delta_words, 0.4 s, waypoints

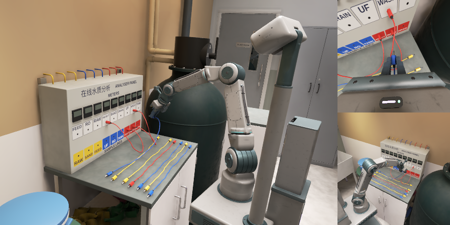R -66 412 1338, -42 82 38, 65 -1 76, 14. Base. Camera 605, 2 28 96, 100 -7 0

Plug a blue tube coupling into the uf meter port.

R left 67 up 10 away 8 tipaway 2 ccw 16 tipleft 3 close 14 B500500500
